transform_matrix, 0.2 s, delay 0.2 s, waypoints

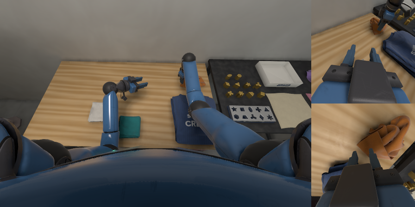R 662 -213 882, 10 -10 -99, 57 -81 14, 36. L 567 81 987, 56 -68 -47, -77 -64 0, 46. Base. Head 0 63. Camera 94 0 1607, 46 0 -89, 0 -100 0
right matrix: 0.816 0.569 0.102 0.662 0.577 -0.810 -0.101 -0.213 0.025 0.141 -0.990 0.882; gripper: 0.036
left matrix: 0.300 -0.769 0.565 0.567 -0.358 -0.639 -0.680 0.081 0.884 0.001 -0.467 0.987; gripper: 0.046
base: 0.000 0.000 0.000
head: 0.001 1.098

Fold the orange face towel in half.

right matrix: 0.728 0.677 0.107 0.661 0.686 -0.722 -0.095 -0.214 0.013 0.142 -0.990 0.871
left matrix: 0.299 -0.769 0.565 0.568 -0.358 -0.639 -0.680 0.081 0.884 0.001 -0.467 0.987
head: 0.005 1.099
